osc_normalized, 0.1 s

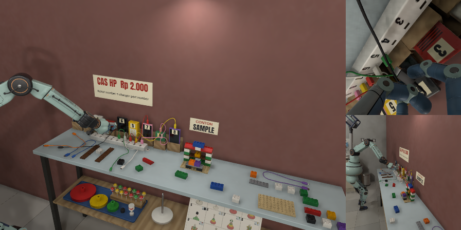R 479 -577 99, 75 -25 -61, 63 2 77, 25, tips 0 28 99, 15 6 131, -15 6 131. Base. Camera -866 -1158 829, 91 13 -39, 15 -99 4

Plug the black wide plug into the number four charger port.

[0.000, 0.000, 0.000, 0.000, 0.000, 0.000, 0.86, 0.000, 0.000, 0.000, 0.000, 0.000, 0.000, 0.000, 0.000, 0.000, 0.000, 0.000, 0.000]
